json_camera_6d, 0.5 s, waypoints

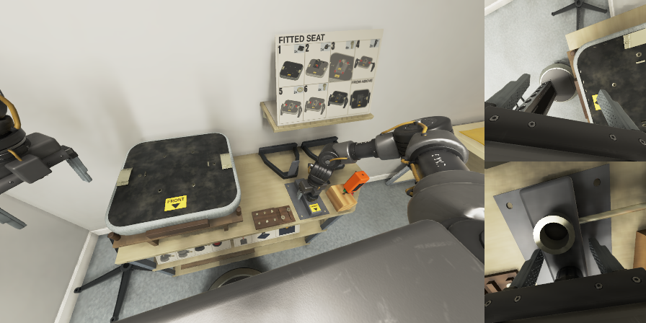R 324 170 816, 0 64 77, 98 -16 13, 75. L -388 73 334, -9 74 66, 33 -61 72, 110. Base. Head -15 50. Camera 755, 0 -64 -77
{"right": {"position": [0.324, 0.170, 0.816], "rotation": [-0.203, -0.750, 0.630, 0.979, -0.156, 0.130], "gripper": 0.075}, "left": {"position": [-0.388, 0.073, 0.334], "rotation": [-0.939, -0.286, 0.191, 0.332, -0.605, 0.723], "gripper": 0.110}, "base": [0.000, 0.000, 0.000], "head": [-0.262, 0.872]}

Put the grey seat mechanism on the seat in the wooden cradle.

{"right": {"position": [0.324, 0.166, 0.812], "rotation": [-0.202, -0.750, 0.630, 0.979, -0.155, 0.130], "gripper": 0.044}, "left": {"position": [-0.388, 0.073, 0.334], "rotation": [-0.939, -0.286, 0.191, 0.332, -0.605, 0.723], "gripper": 0.110}, "base": [0.000, 0.000, -0.001], "head": [-0.262, 0.872]}
